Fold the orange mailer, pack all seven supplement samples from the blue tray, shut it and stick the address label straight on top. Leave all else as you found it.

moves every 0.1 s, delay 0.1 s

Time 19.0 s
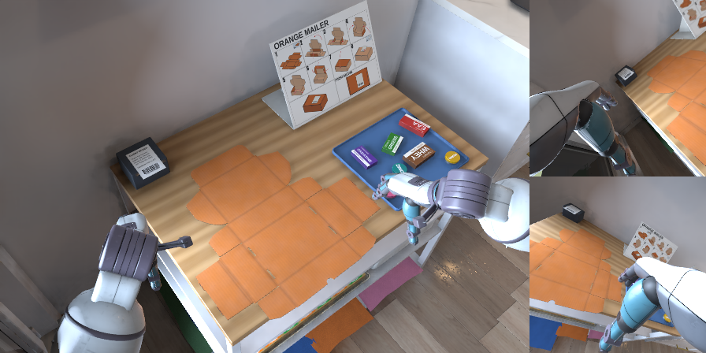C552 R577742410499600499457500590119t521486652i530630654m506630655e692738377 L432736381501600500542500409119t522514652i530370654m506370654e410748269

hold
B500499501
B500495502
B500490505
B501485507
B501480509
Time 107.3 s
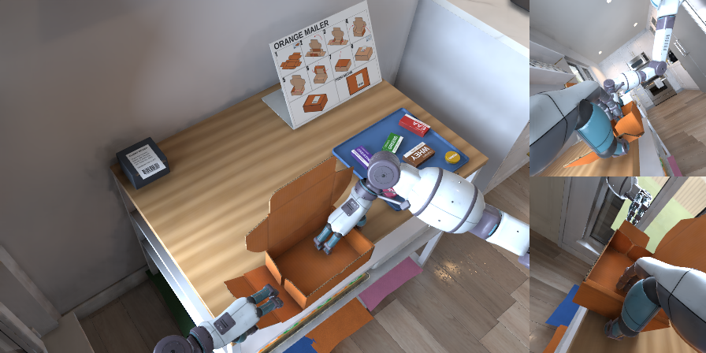C552 R552793421500600500416500446079t521509653i529606654m506609654e670754390 L500773364555571544445570455056t522481653i530405655m506404655e494743230

L511474530t499498500e495498521
Ri500502501 L514476532e497499523
L517480533e498501524
Rm501497501 L520485533e500503525
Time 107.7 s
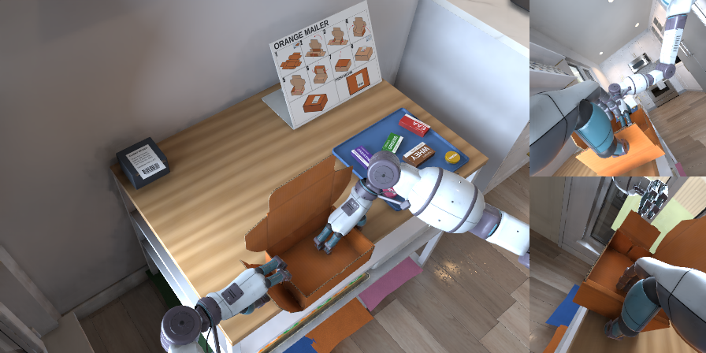C552 R552793421500600500416500446079t521509653i529605655m506609655e670754390 L505760376555571544445570455056t522481653i530405655m506404655e491742238

Ri500503500 L522488535t499498500e502504526
Rm501496501 L524493535e504504526
Ri501503500 L526498534e506506526
L527506531t500498500e509509524
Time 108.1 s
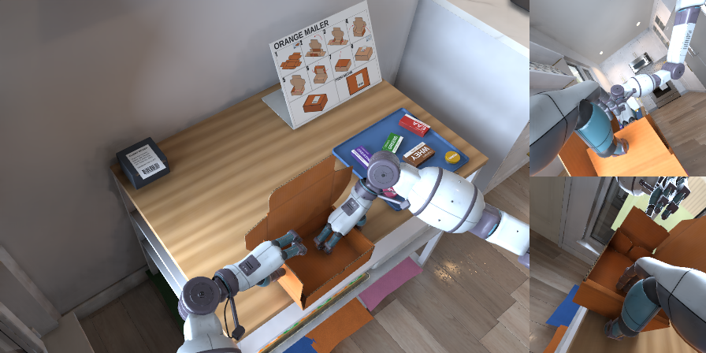C552 R552793421500600500416500446079t521509653i529605655m506609655e670754391 L516755391555571544445570455055t521480653i530405655m506404655e492743252

Ri501504500m500495501 L523512524e509510518
L501510503e503504500
Ri500505500 L476502482e496496483
Rm500494501 L460498469e491491474
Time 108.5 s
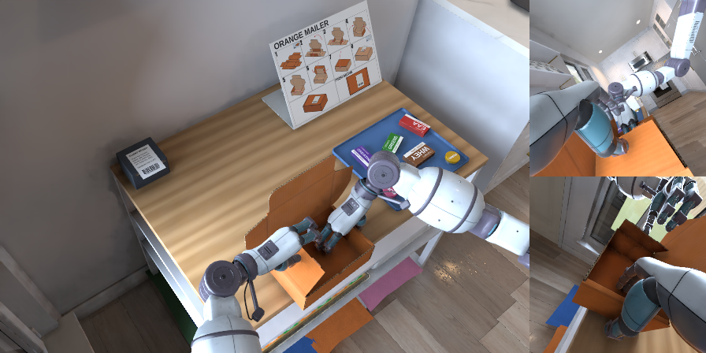C552 R552793421500600500416500446079t521509653i530606655m506609654e670754391 L522757397555571544445570455054t521478653i530405655m506404655e494745255

L459499466e491491474
Ri501505500m500493501 L459501468500500499500t500501500e493492476
L459502470e494492480
Ri501506500m500493501 L457504470501501498500t500501500e494492483
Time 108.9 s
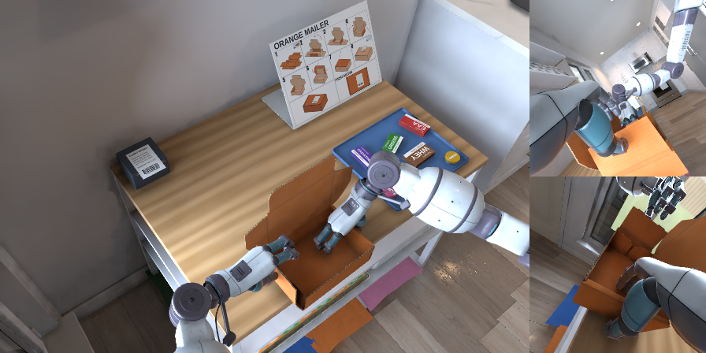C552 R552793421500600500416500446079t521509653i529606654m506609654e670754390 L506756383555571545446571455054t521478653i530405655m506404655e491742244

L457506469501501498500e495493485
Ri501507500m500492501 L459512470501500498500t501501500e497495488
L462517473501500497500e499498492
Rm500492501 L466528476502500497500e502502498
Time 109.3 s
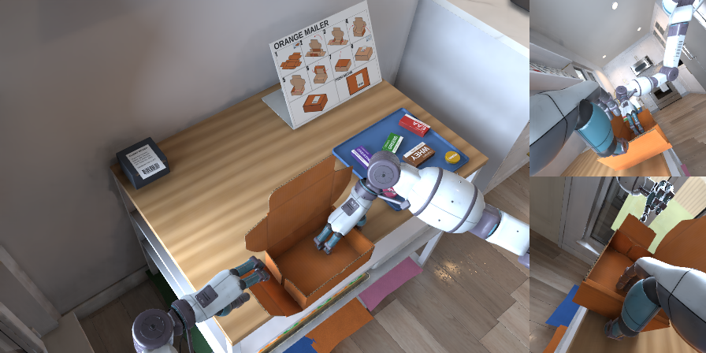C552 R552793421500600500416500446079t521509653i530606654m506609654e670754390 L489758370556568547447573457054t521479653i530405655m506404655e489739238

Rm500491501 L470537480502501496500e505507504
Ri501507500 L483546490503501495500e510514513
L496549499503500495500e513518518
Rm500491501 L503533504502500497500
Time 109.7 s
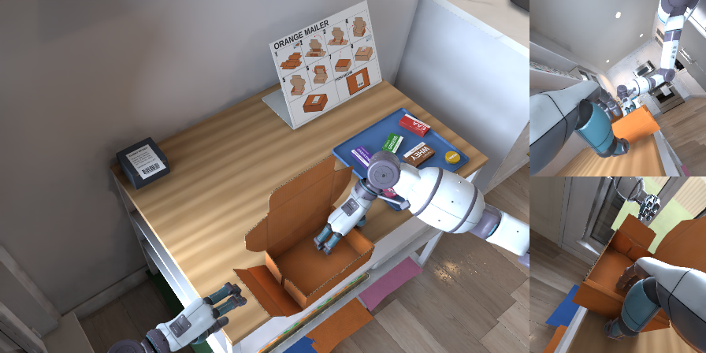C552 R552793421500600500416500446079t521509653i530607655m506608654e670754390 L478773362561562550452579461055t522480653i530405655m506404655e493744241

hold
L500503502
Rm499490501
hold
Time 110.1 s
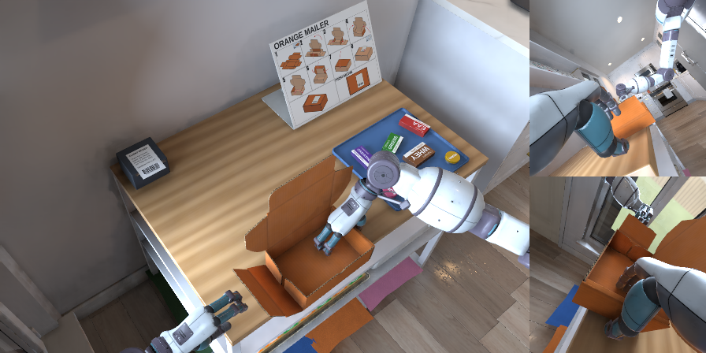C552 R552793421500600500416500445080t521509653i530608655m506608654e670754390 L478778362562560551454580462055t522480653i530405655m506404655e494745242

Ri500504500
L499501502
L499501503
Ri500503500
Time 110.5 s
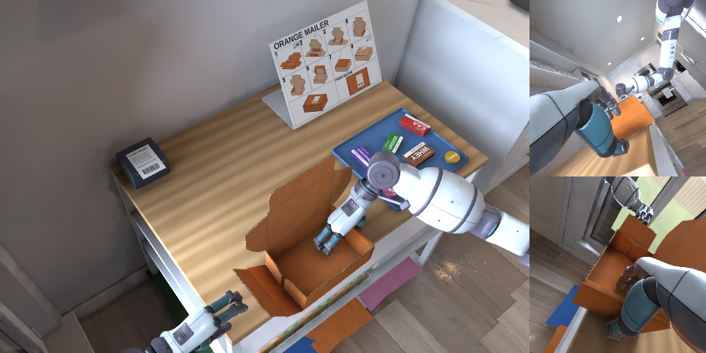C552 R552793421500600501416500445080t521509653i530609655m505608654e670754390 L478779362562560551453580462055t522480653i530405655m506404655e494745242

Ri500502500m501491500
hold
hold
Ri500501500m501491501 L510503511500500499500t500496500i500504500m500504500
L522505520501500498500t500495500i500506500m500506500
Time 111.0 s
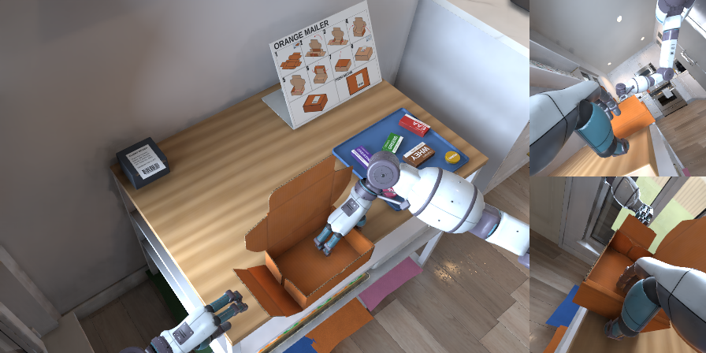C552 R552793421500600500416500445079t521509653i530610654m506606654e670754390 L479779363562560551454580462055t522480653i530405655m506404655e494745243

Ri500500501m501493501 L528506525502500498500t500495500i500506500m500506500
Ri500500501 L527503525501500498500t500495500i500506500m500506500e508509508
Ri500499500m500494501 L527498524
Ri499499500m500494501 L527495523t500496500m500503500
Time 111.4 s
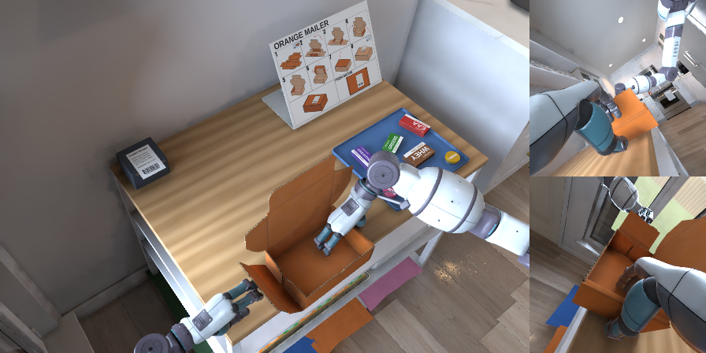C552 R552793421500600500416500445079t521509653i530609655m506606655e670754390 L490780372564558551456582463041t522474653i530412655m506412655e497749246

L526492523501500500500t500497499i500503499m500502499
Ri499498500m500495501 L527492523t500491498i500507498m500504499
Rm501496501 L528493524t499499500i500500499m500499500e505504506
L527494523499500501500i500498501
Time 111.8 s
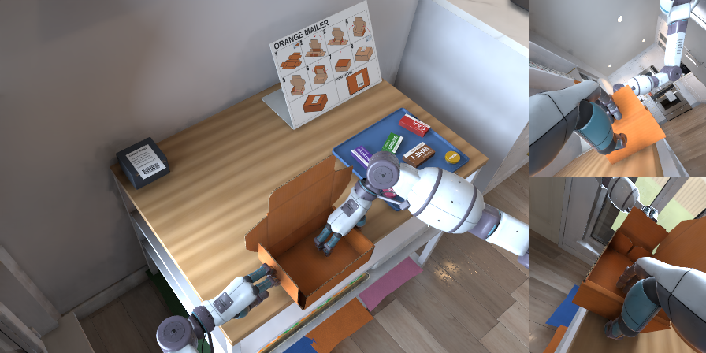C552 R552793421500600500416500445078t521509653i530609655m506605654e670754390 L502776381564557552456582464030t522467652i530418654m506416654e500752249

Rm501497501 L524496524497500504500i500496501
Ri499497500 L521500523494500507500i500497501
Rm501498501 L516503519489499513500i500495501
Ri499497501 L511505513484499519500e475474500
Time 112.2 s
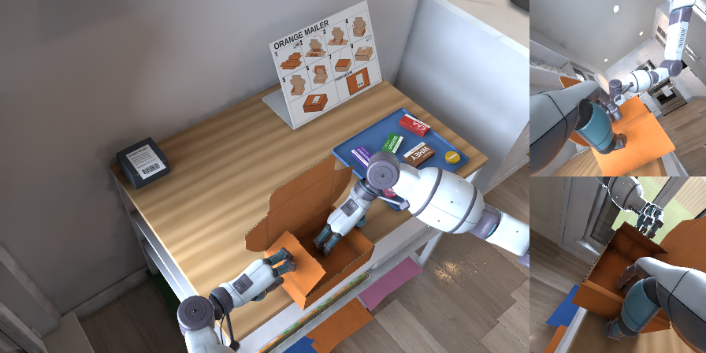C552 R552793421500600500416500445078t521509653i530609654m506605654e670754390 L512775390557568546447573457035t521470653i530415654m506414654e499750253

Ri499496501m501499502 L507504508482500521500m500500501e470467501
L506506507482500521500i500501500e473467508
Rm501499501 L506509508482500521500t500499500e477470513
Ri499495500 L505508508483500521500
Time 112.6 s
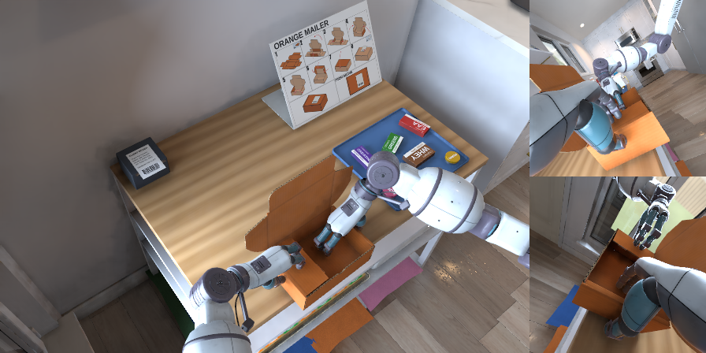C552 R552793421500600500416500446078t521509653i530609655m506606654e670754390 L514777391536589528431546444037t521471653i530413655m506414655e490740254

Rm501500501 L505510507483500520500
Ri499494500 L504511506485500518500t501498500
L502515505490500513500
Rm501501502 L501518504494500507500
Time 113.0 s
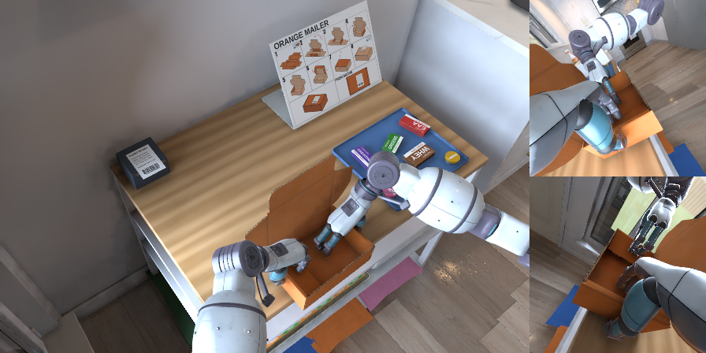C552 R552793421500600500416500446079t521509653i530609654m506606654e670754390 L515782393508599507423510437037t521471654i530414655m506414655e483729264

Ri499493501 L500521502497500503500t501497500m501501500
Ri499492501 L499520502498500502500
Rm501502502 L499514501t500496499m500501499
L499506502
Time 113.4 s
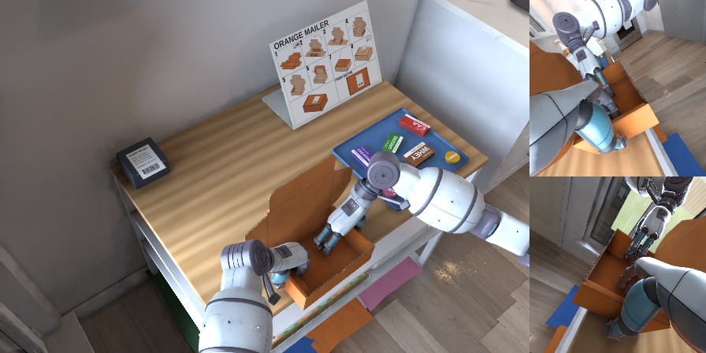C552 R552793421500600500416500446079t521509653i530609655m506606654e670754390 L515788393504600503422505437037t522471654i530414655m506414655e484730266

Ri499492500
Ri499491500m501503501 Lm500501500
Lt500493499i500504499m500502500
L498502501499500500500t501481495i500513497m500506498
Ri498490500m501504502 L497502501t503468490i500521494m500510497
L496501501499500501500t504466488i499521493m500511496
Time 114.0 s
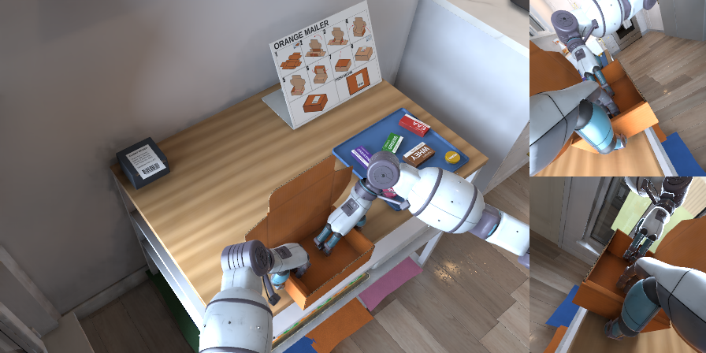C552 R552793421500600500416500446079t521509653i530609655m506606654e670754390 L515789392504600503423505437027t522466652i530420654m506417653e484730266

Ri498490500 L498500501t503468489i499516495m500508498
Ri499490500m501505502 L498499501501500499500t503469489i499517494
Ri499490500m501506502 L497499502502500497500t503469489i500518494m501507498
L497499502503500496500t503469488i500519493m501509497
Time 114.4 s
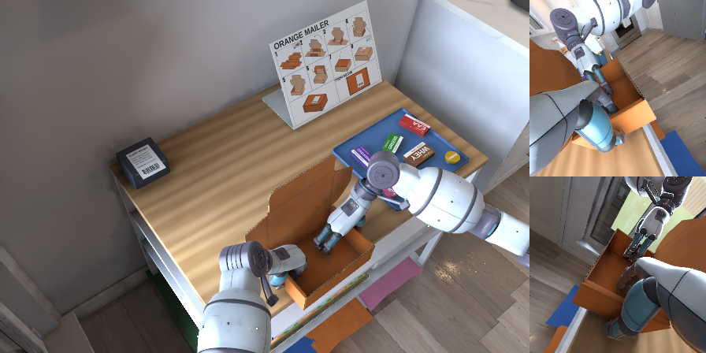C552 R552793421500600500416500446078t521509653i529608654m506606654e670754390 L513789391504600503423505437018t522460652i529423653m506422652e484731265

L498498501504500495500t503469488i500519493m500509497
Ri500492500 L499497501504500495500i499518494m500508498
Rm499507501 L499496502504500495500t503474489e499500494
Ri501495500m499508501 L499495502504500496500t503473489i500515495m500505499e499500495
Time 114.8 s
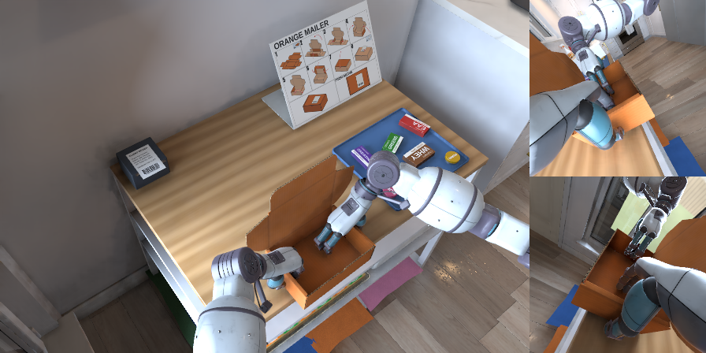C552 R552793421500600500416500446076t521509653i529604654m507605654e670754391 L513789391510599508423513437005t522454651i529431652m506428651e485732262

L499495502503500496500t503472488m500506498
Ri501495501m499509502 L499496501502500497500t503471488i500517494m500507498
Ri501495501 L498496501502500498500m501508497
Ri502496501 L498496501502500498500t503470488i499518493m501509497
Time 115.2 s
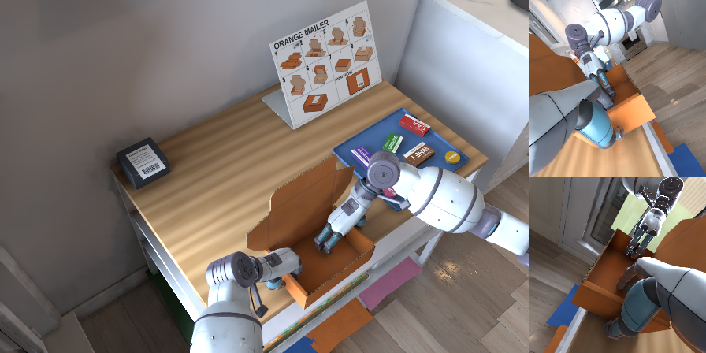C552 R552793421500600500416500446077t521509653i529605654m507606654e670754391 L512788391514598511424518438004t522454651i531430653m506428652e485733260

Rm498509502 L498497501
Ri502496501 Lt503469487i498520492m500511496
hold
Ri502496501
